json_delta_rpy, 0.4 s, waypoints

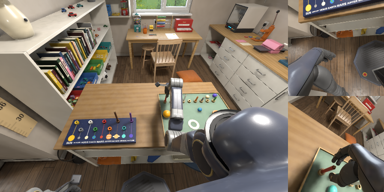R 536 -451 113, 0 0 -100, 84 -54 0, 27, tips 14 26 125, 24 67 125, 6 68 125, -10 40 66, -22 39 60. L 187 213 136, -52 -9 -85, -84 -14 53, 96, tips 15 12 123, 21 -106 124, 4 -106 125, -13 -107 122, -28 -104 102. Base. Head -26 48. Camera 103 -36 729, 60 -30 -74, -45 -90 0

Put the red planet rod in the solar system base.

{"right": {"position": {"x": 0.3, "y": -0.3, "z": -14.8}, "rotation": {"roll": 0.0, "pitch": 0.1, "yaw": 0.0}, "thumb": {"thumb_x": 0.2, "thumb_y": 0.7, "thumb_z": 0.0}, "index": {"index_x": 0.0, "index_y": -0.1, "index_z": 0.0}, "ring": {"ring_x": -0.1, "ring_y": -0.1, "ring_z": 0.0}, "little": {"little_x": 0.1, "little_y": 0.3, "little_z": -0.6}}, "left": {"position": {"x": 0.1, "y": 0.0, "z": 0.0}}, "head": {"pan": 0.1, "tilt": -0.1}}
